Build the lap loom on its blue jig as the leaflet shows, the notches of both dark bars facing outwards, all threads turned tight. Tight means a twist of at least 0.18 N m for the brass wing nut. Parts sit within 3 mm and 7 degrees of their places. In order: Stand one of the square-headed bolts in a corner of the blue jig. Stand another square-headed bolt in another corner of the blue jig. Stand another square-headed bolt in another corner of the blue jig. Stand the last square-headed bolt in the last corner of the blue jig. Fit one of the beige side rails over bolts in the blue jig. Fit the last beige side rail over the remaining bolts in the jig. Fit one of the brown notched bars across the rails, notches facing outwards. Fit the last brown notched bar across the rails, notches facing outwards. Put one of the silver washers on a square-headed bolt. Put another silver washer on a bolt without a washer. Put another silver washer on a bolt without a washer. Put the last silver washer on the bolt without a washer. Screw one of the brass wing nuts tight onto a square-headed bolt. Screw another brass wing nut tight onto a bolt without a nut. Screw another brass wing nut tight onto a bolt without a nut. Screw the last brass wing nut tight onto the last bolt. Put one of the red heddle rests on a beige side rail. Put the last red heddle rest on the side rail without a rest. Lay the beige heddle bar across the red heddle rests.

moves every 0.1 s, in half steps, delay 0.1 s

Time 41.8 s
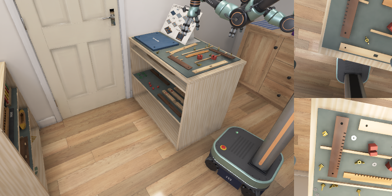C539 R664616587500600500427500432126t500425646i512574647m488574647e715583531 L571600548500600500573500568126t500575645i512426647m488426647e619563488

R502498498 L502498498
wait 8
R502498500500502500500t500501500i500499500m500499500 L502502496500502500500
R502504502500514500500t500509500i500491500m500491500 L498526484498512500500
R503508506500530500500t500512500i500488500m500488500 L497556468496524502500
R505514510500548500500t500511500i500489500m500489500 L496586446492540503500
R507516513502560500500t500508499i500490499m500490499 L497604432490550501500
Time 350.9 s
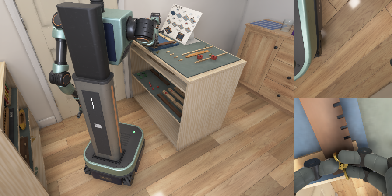C539 R515661633500600500525500403003t500486629i512503629m488509632e503619556 L370780522494600501404494528126t500575645i512426647m488426647e366652483

R500498498500510500500
R500498498500510498500
R498498498500510498500
R498498498500510500500
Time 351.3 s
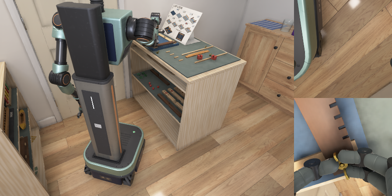C539 R515661633501600500519500402003t500486629i512503629m488509632e503619556 L370780522494600501404494528126t500575645i512426647m488426647e366652483

R498498498500510500500
R500498498500498500500
hold
hold
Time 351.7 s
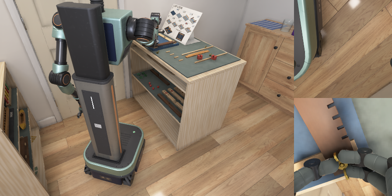C539 R515661633500600501518501402003t500486629i512503629m488509632e503619556 L370780522494600501404494528126t500575645i512426647m488426647e366652483

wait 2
R500498498500508498500
R500498498500516500500
R500498498500520500500
R500498498500518500500
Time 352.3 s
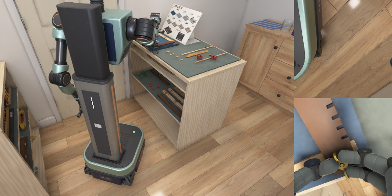C539 R515661633501600501513501401003t500486629i512503629m488510632e503620556 L370780522494600501404494528126t500575645i512426647m488426647e366652483

R500498498500514498500
R500498498500510500500t500516490i500488489
R500498498500498500500
hold
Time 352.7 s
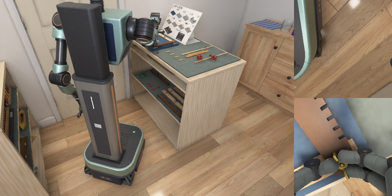C539 R515661633501600501504501400003t500486629i512502628m488510632e503620556 L370780522494600501404494528126t500575645i512426647m488426647e366652483

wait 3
Rt500509495i500493494m500489494
R500498498500500500500t500501500i500499500m500499500
Rt500499500i500501500m500501500
Rt500497500i500503500m500502500
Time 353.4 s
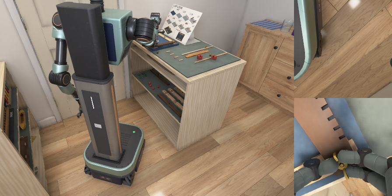C539 R515661633501600501507501400003t500486629i512502628m488510632e503620556 L370780522494600501404494528126t500575645i512426647m488426647e366652483

Rt500496499i500505500m500503499
Rt500493500i500512501m500508499
Ri500512501m500508498
Rt500499501i500510502m500505499
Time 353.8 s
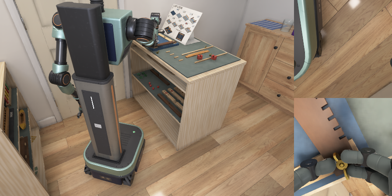C539 R515661633501600501507501400012t500482629i512507629m488514632e503620556 L370780522494600501404494528126t500575645i512426647m488426647e366652483

Rt500502500m500501499
hold
R500494498
R500486498
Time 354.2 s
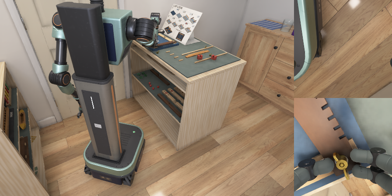C539 R515661633501600501507501400020t500481629i512517630m488518631e503620556 L370780522494600501404494528126t500575645i512426647m488426647e366652483

R500476498
R500468498
R500464498
R500470498
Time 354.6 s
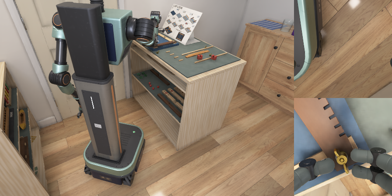C539 R515657633501600501507501400019t500481629i512517631m488518631e503619556 L370780522494600501404494528126t500575645i512426647m488426647e366652483

R500480498
hold
hold
R502498498
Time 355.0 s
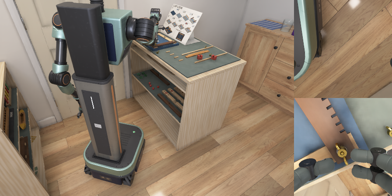C539 R515653633501600501507501400019t500481629i512517631m488518631e503617557 L370780522494600501404494528126t500575645i512426647m488426647e366652483

hold
R502494498 L500496500
R500486498e500484502 L500486500e500488500
R500470498e500470502 L500472498e500472502
R500456498e500456502 L500458498e500458500
R500446498e500452502 L500446498e497452494
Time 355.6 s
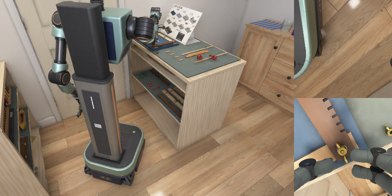C539 R515650633501600501507501400019t500481629i512517631m488518631e503614557 L370777522494600501404494528126t500575645i512426647m488426647e366649483

R500442498e500448504 L500442500e497450490
R500448498e500452502 L500450500e498454496
R500454498e500454500 L500456500e500458502
R500456498e500454500 L500456500e500456502
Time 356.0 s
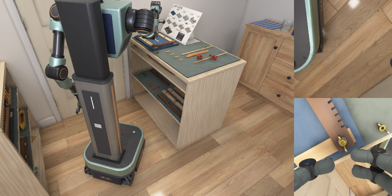C539 R515639633501600501507501400019t500481629i512517631m488518631e503605558 L370766522494600501404494528126t500575645i512426647m488426647e366639481

R500458498e500456500 L500456500e500458502
R500456496e500456500 L500456500e500458502
R500456496e500456500 L500456498e500458502
R500454498e500454500 L500456500e500456502
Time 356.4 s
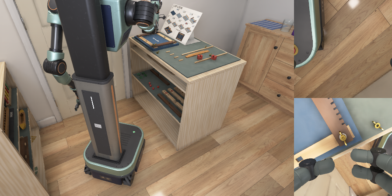C539 R515631633501600501507501400019t500481629i512517631m488518631e503596558 L370757522494600501404494528126t500575645i512426647m488426647e366630482

R500460498e502456500 L500462500e503460506
R500474498e502466498 L500474500e505470512
R502488498
R502496498
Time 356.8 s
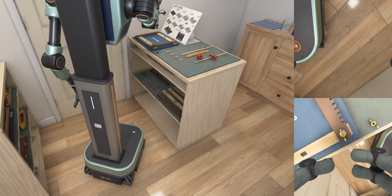C539 R515623633501600501507501400019t500481629i512517631m488518631e503588557 L370750522494600501404494528126t500575645i512426647m488426647e366622483

hold
hold
hold
R501502494500482500500t500498500i500503500m500502500
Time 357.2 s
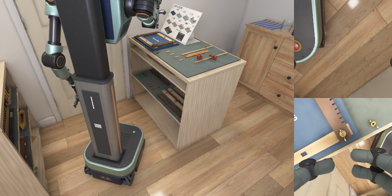C539 R515623633501600501507501400019t500481629i512517631m488518631e503587557 L370750522494600501404494528126t500575645i512426647m488426647e366622483

R501508492500464500500
R503512488500446500500
R504514485500436500500
R504516483500430500500
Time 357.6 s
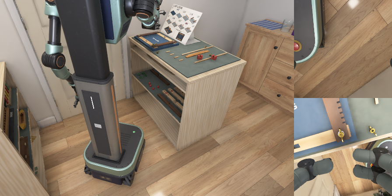C539 R516625632500600501534501406023t500479629i512520631m488520631e503589556 L370750522494600501404494528126t500575645i512426647m488426647e366622483

R504516483500430500500
R504516483500430500500
R504516483500430498500
R504516483500430498500
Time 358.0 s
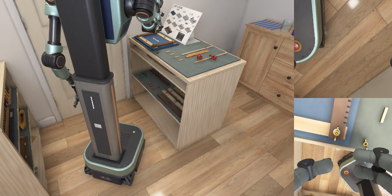C539 R517629629500600501575501434024t500479629i512520631m488520631e503593554 L370750522494600501404494528126t500575645i512426647m488426647e366622483

R502514486500430500500
R504516485498430500500
R504516485498428500500
R504516483500430500500
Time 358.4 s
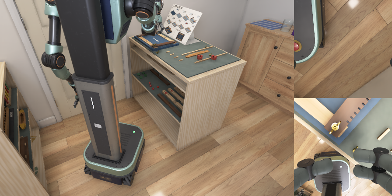C539 R517632626500600500598500478024t500479629i512520631m488520631e503597551 L370750522494600501404494528126t500575645i512426647m488426647e366622483

R504516483500430500500
R504516483500430500500
R504516485500430500500
R504516485500428500500
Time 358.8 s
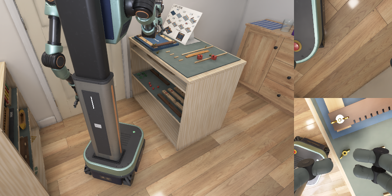C539 R518636623500600500596500527024t500479629i512520631m488520631e503600549 L370750522494600501404494528126t500575645i512426647m488426647e366622483

R504516485500428500500
R504516485500430500500
R504516483500430500500
R502516484500430500500
